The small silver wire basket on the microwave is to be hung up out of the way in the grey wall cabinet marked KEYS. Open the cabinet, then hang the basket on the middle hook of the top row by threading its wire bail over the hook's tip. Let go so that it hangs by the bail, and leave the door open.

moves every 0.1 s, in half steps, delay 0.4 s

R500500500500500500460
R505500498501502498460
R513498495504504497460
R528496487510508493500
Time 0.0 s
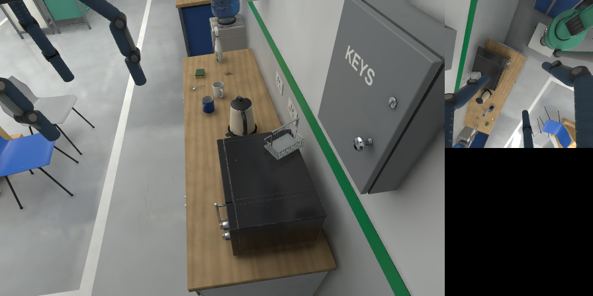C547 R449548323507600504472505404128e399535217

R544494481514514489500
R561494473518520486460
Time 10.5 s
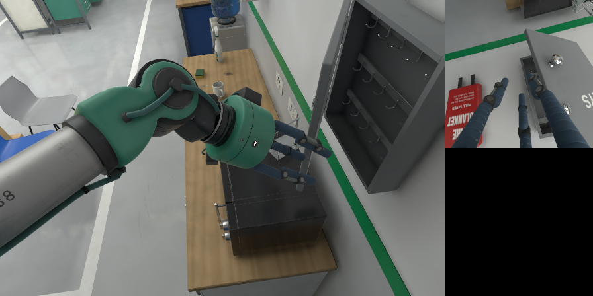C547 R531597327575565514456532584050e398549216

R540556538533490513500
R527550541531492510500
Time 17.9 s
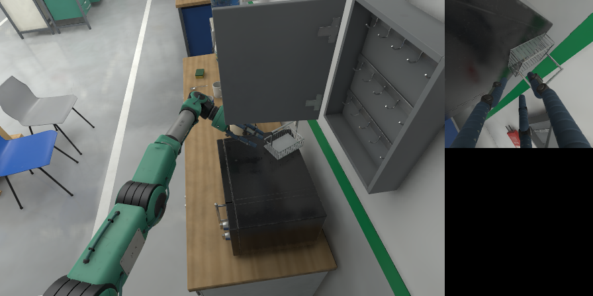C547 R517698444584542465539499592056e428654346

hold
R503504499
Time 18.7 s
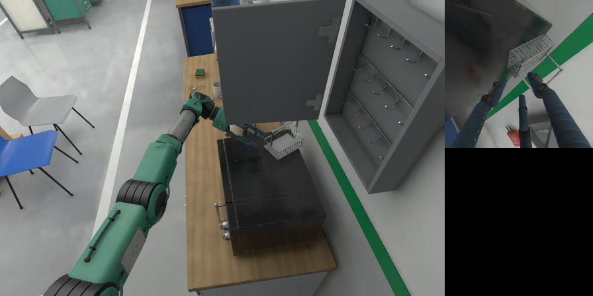C547 R518698444584541465539499592056e428653346

R537516482
R527514488
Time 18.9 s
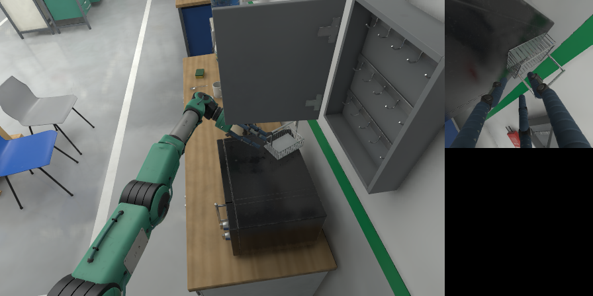C547 R522700443583542463540500592056e431655346

R517508492
R510504493
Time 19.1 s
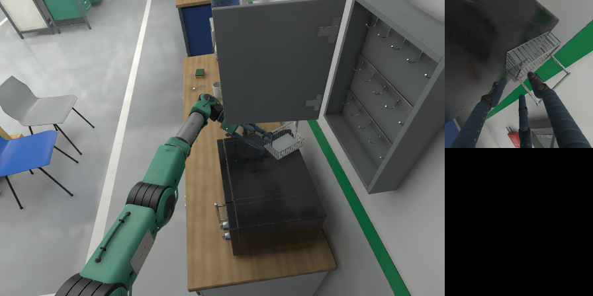C547 R527702441582542461542501591056e434658347

R504500497500502500500
hold
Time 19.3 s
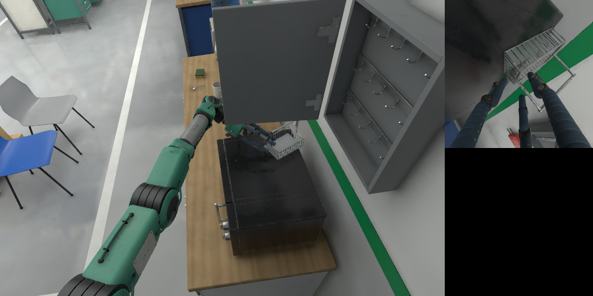C547 R531704439582542461543500590056e436658346

R500500500500500500500
R501498498500500500460
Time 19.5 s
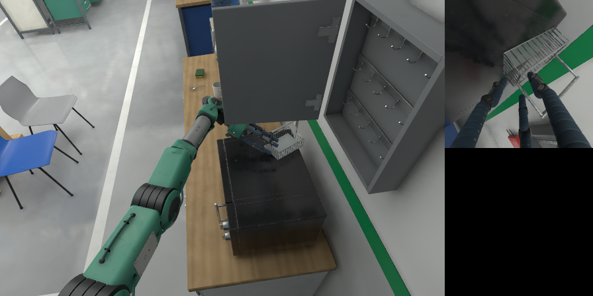C547 R533705438582542461543500590056e437659345

R501498498500500500460
R502500501500500500460
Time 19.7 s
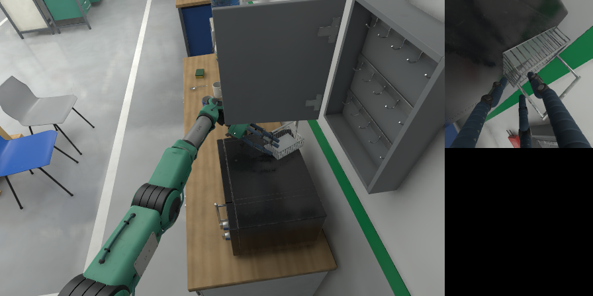C547 R533706438582542461543500590056e437659345

hold
hold
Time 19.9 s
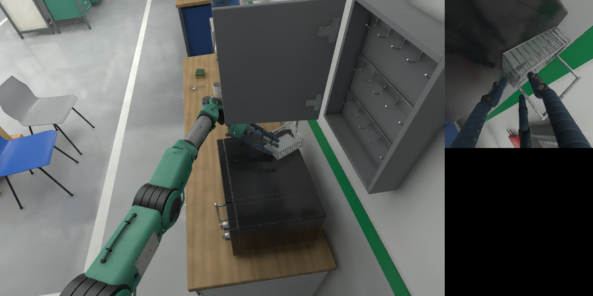C547 R533706438582542460543500590056e437659346

R498500499500500500460
R498500499500500500475
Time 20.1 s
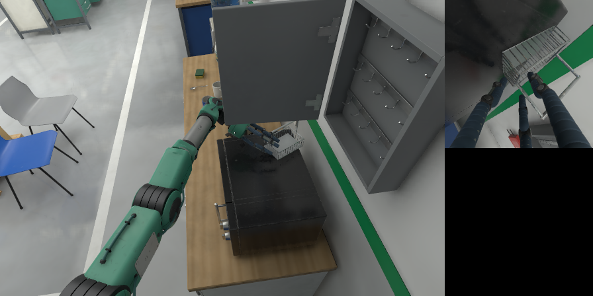C547 R533705438582542460543500590056e437659346

hold
hold
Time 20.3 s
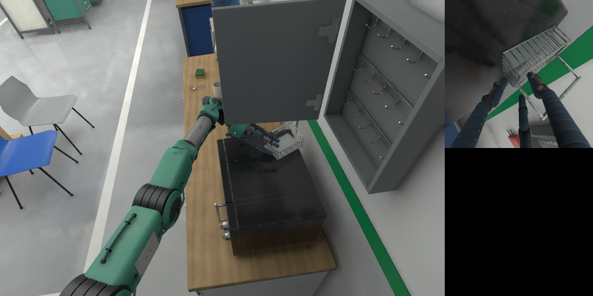C547 R534705438582542460543500590048e437659346

hold
R500492500
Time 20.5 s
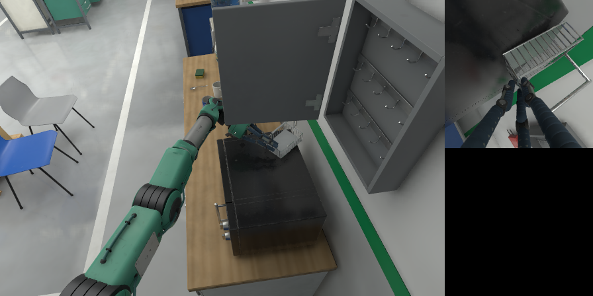C547 R534706438582542460543500590013e437659346

R501484498
R500474487498500499500
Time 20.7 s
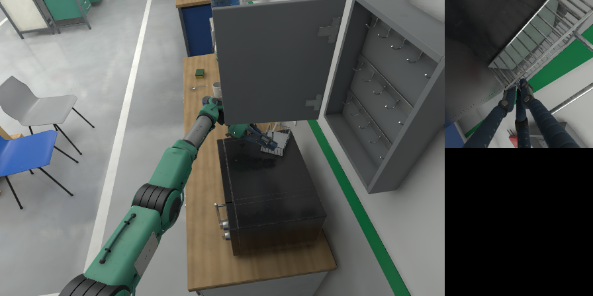C547 R533705438582542461543500590011e437659345

R497468474499498497500
R493466459499496497500
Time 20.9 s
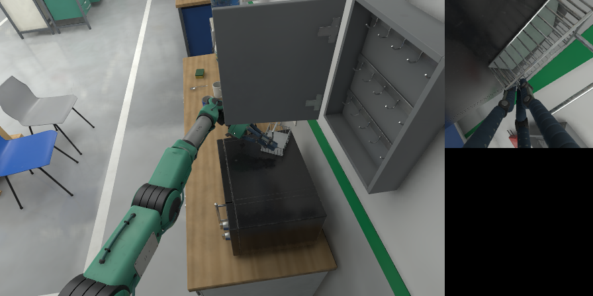C547 R533706438582542461543499590011e437659345

R491474449500496500500
R492480437498496499500
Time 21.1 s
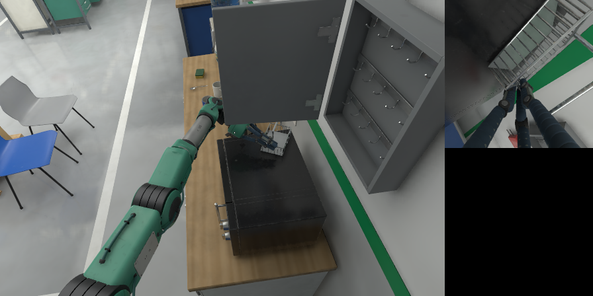C547 R533705438582542461543501590011e437658345

R493482426498496499500
R490482416498496499500
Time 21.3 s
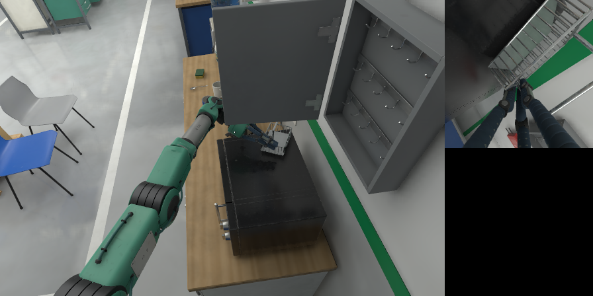C547 R533702436583540461543501590011e436653343

R488476408498496499500
R488472402497496501500
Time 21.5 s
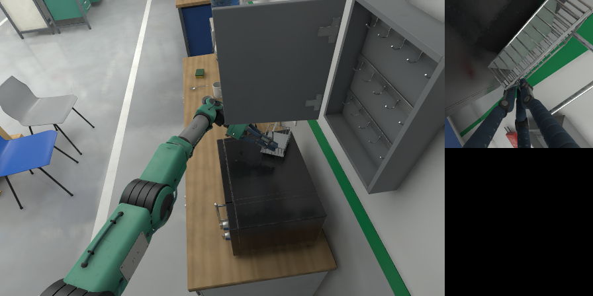C547 R532699431584540462541501591011e435643338

R491468401497494501500
R494466398499494502500
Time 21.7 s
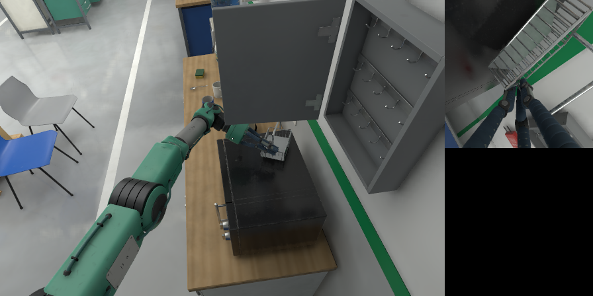C547 R532697423585539464538502592011e434633332

R495462396498494504500
R498456395500496504500
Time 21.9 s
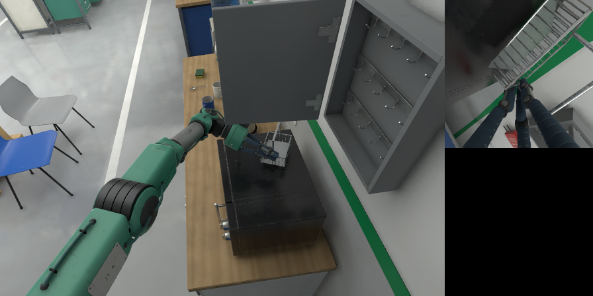C547 R530695414586538466536502593011e432623324

R502450397500496504500
R506446401499494506500
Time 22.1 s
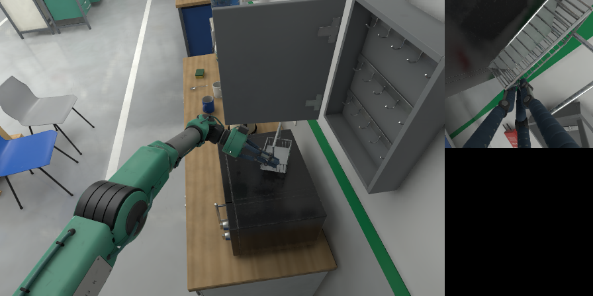C547 R530692403587538468533503594011e430613315

R511438406501494507500
R515430410500494509500
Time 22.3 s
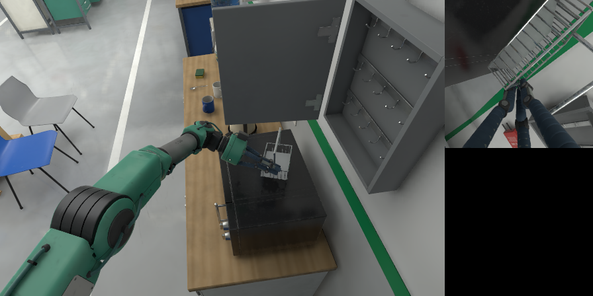C547 R529689393588538470530504595011e428604306

R520422419502494510500
R523418427502494510500
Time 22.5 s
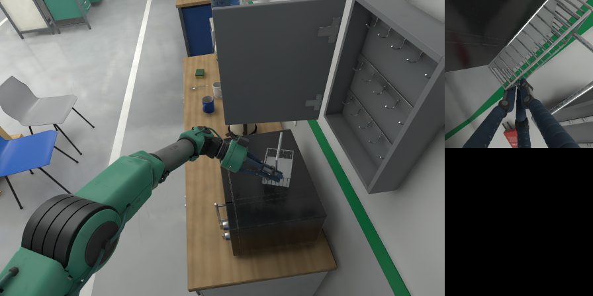C547 R529685382588539472528504596011e427596296

R529410438502494510500
R533406447501494512500
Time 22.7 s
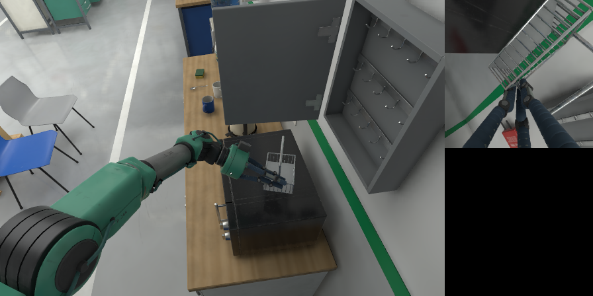C547 R530679372588541475525505597011e425588285

R536400460502494514500
R539398469504492515500
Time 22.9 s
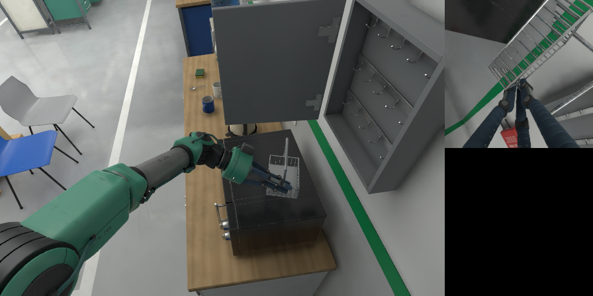C547 R532671363587545478522506597011e423581274

R540396481504492515500
R539396487504492515500
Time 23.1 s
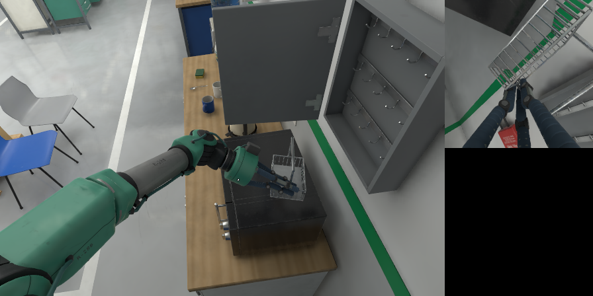C547 R535663356586548481519506598011e422574265

R538392498505492518500
R539394502505492518500
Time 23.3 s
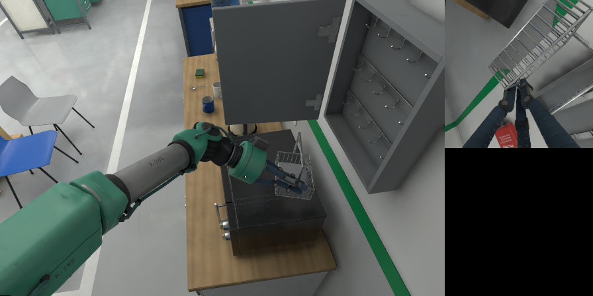C547 R538653352584552483516507599011e421569259

R538392509504492520500
R534394512504492520500
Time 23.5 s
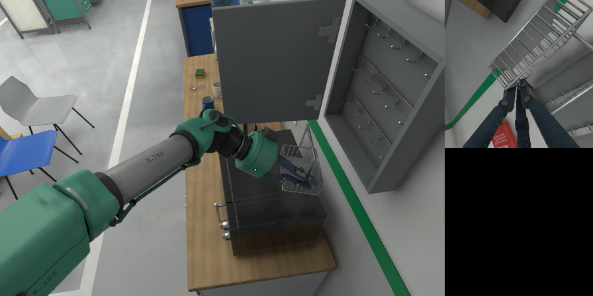C547 R543642349581557486512507599011e421565254

R532390517505492522500
R527392517505492522500
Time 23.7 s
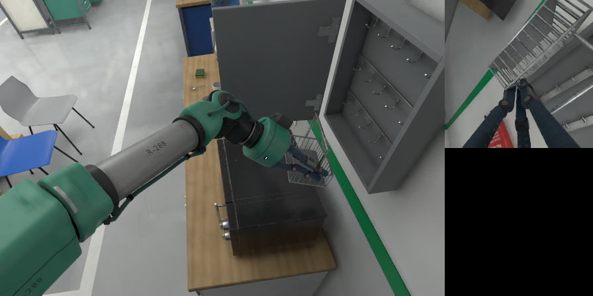C547 R547632349577562489509506599011e421561252

R523394517505492522500
R519400516503492521500
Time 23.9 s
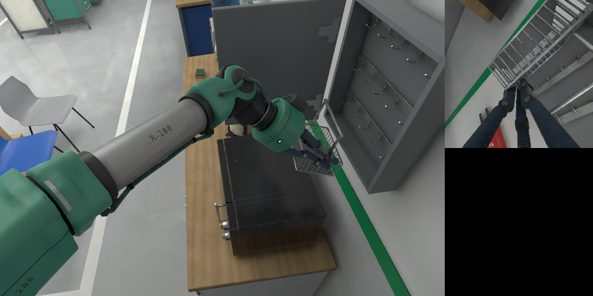C547 R550621350573568492506505600011e423558252

R512410512503494521500
R508428511503494517500
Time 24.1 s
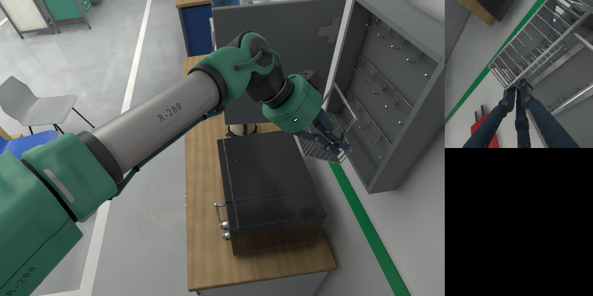C547 R554609351567574495502504600011e427556253

R506450507501496512500
R501468503501498507500
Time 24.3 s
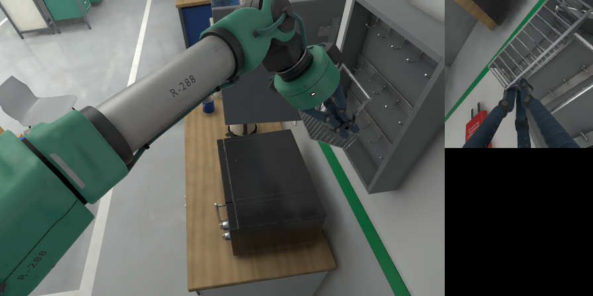C547 R556599353561579498499503600011e431554256

R499486502
R500496500e495462496
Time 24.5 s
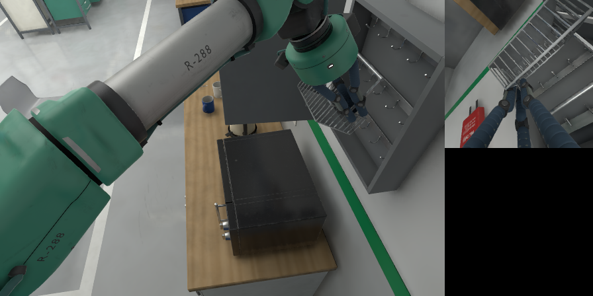C547 R558589354554584501496502600011e436554260

Re494462493
Re494460493
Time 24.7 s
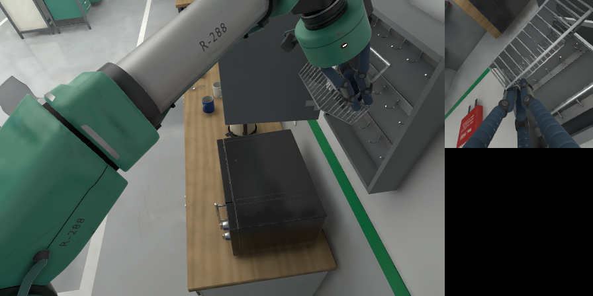C547 R558583355550587502494502600011e440555263

Re494460495
Re494460495
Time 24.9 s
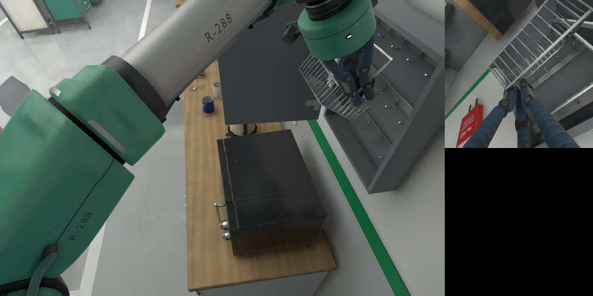C547 R558582356548587502493501600011e441555264

Re494460493
hold
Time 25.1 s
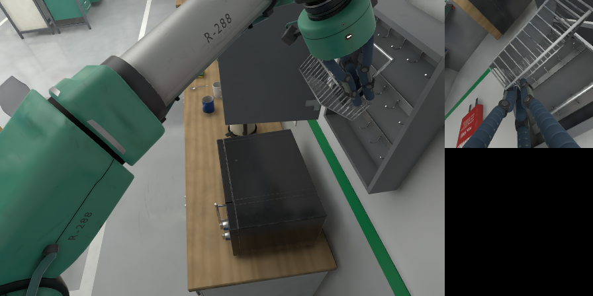C547 R558581356549587502494501600011e441555264

hold
R509496500
R519496502501500503500
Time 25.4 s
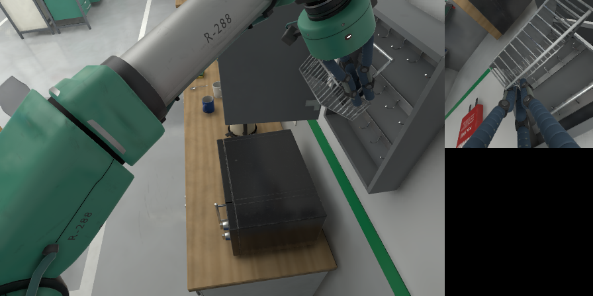C547 R558582356549587502494501600011e441555264

R531496504
R540498505501502503500
R542496504
R542498504
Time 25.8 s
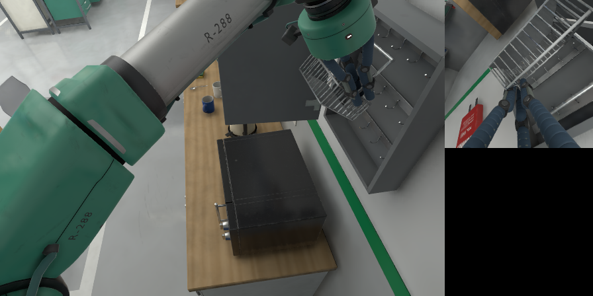C547 R559581356549587502494501600011e441555264

R534504503
R521508503
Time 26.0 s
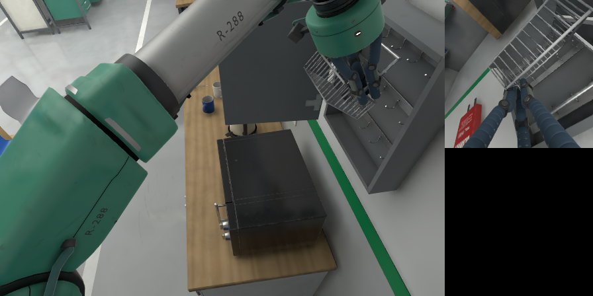C547 R562581356548588502494501600011e444557266

R508512502
R503514499
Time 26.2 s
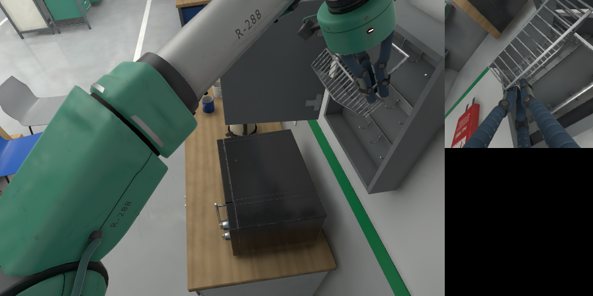C547 R566581357547588502494501600011e448559269

R501512498503500499500
R500506500
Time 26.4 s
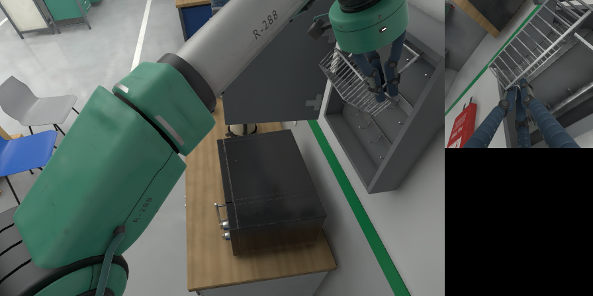C547 R570581357547588502494501600011e451561270

R498502499500500500500
hold
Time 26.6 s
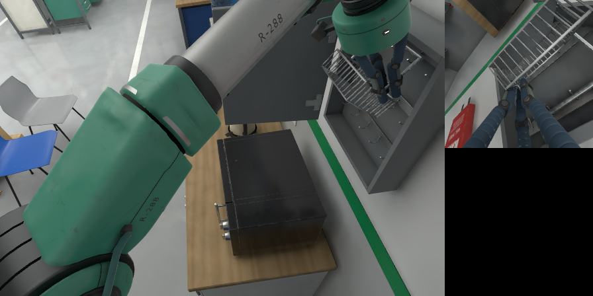C547 R571583357547588502494501600011e452561271

hold
R499500497
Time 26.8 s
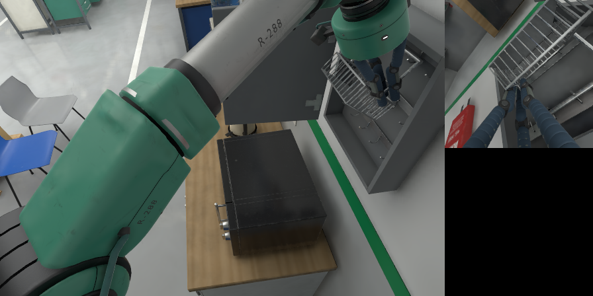C547 R572584357548588502494501600011e451561270

R501500498498500499528
hold
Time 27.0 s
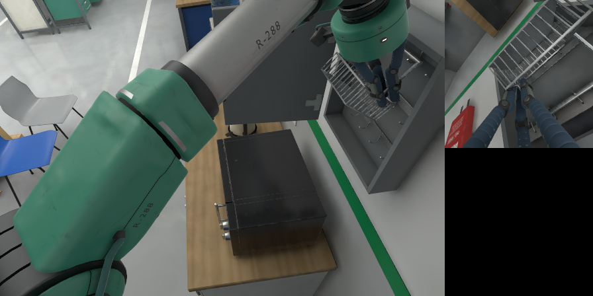C547 R572585357548588502494500600011e451561269

R498500499499500502500
hold
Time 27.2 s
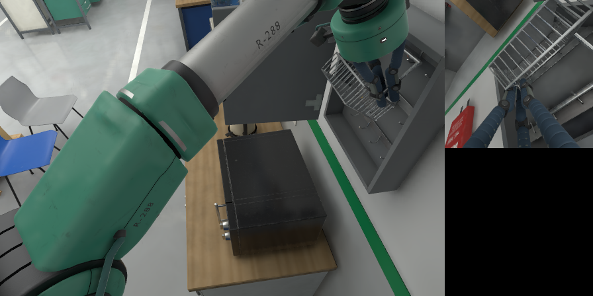C547 R572585357548588502494500600011e451561269

R500500500
hold
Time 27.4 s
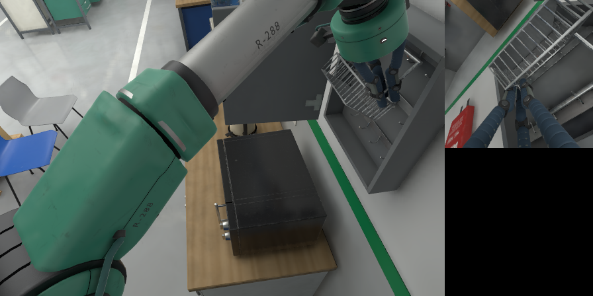C547 R572585357549587502495501600011e451560269

hold
R496494498
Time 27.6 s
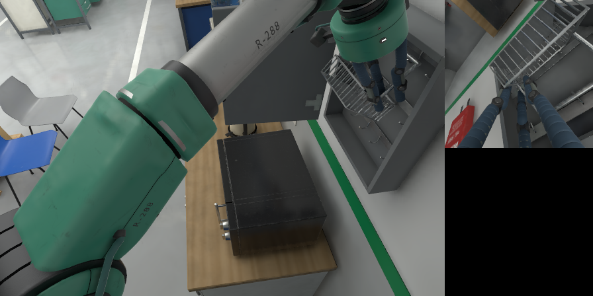C547 R572585357548588502494501600039e451561270

R491484496
R481468493
R472454494
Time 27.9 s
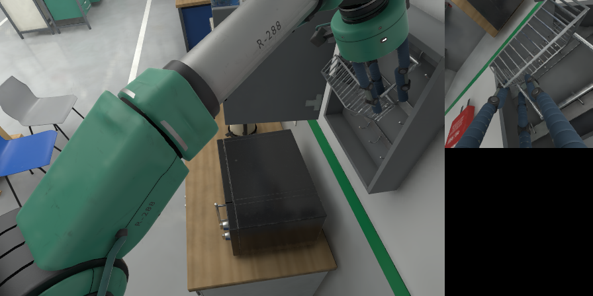C547 R572585357548588502494501600039e451561270

R462442496501500498500
R453438496500500496500
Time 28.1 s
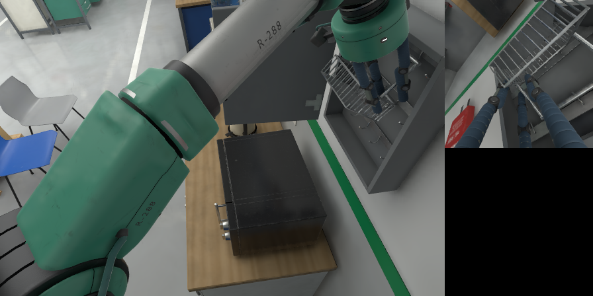C547 R571585357548588502494501600039e451561270

R441442495501498489500
R429452491501498483500
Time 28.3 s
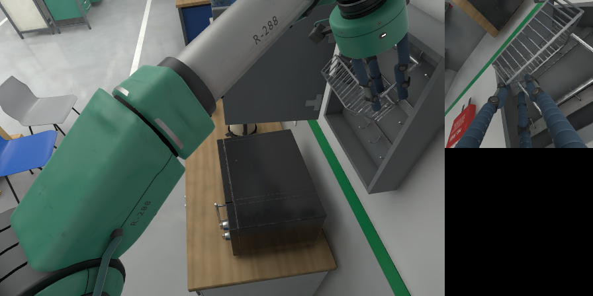C547 R570582356548588502495501600039e450560269

R418468491502496477500e399448427
R414480491503496470540
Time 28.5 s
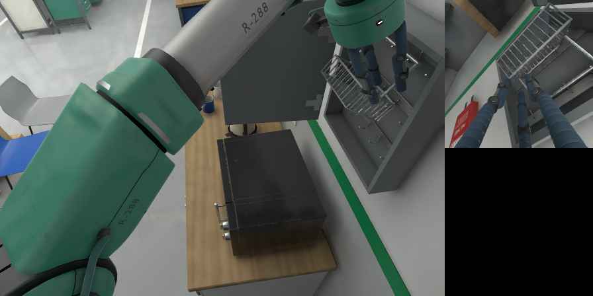C547 R566576356548588502494501600039e448558269

R415492489504494469540
R420496492503494470540
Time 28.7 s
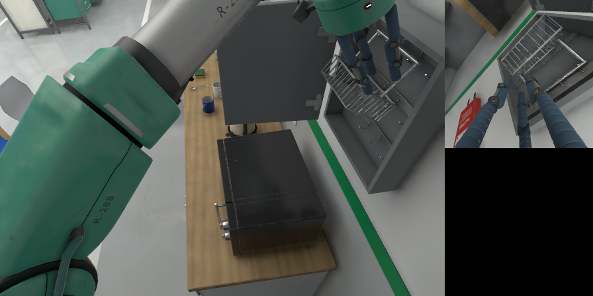C547 R561570356551586502494501600039e444555266

R439496494502496477540
R461498498500498485540
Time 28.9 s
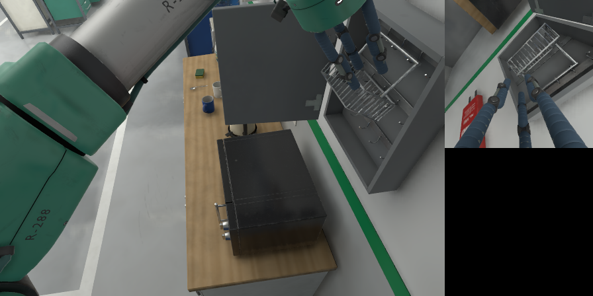C547 R553566355558581504493501600039e434550259

R481500498501500494540
R495500497501500498521
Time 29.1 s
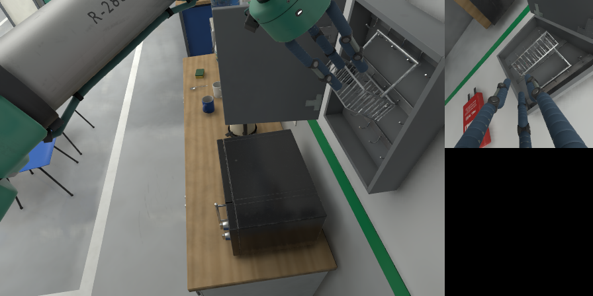C547 R543566354567574506491500600039e422546250

Re499480497
hold
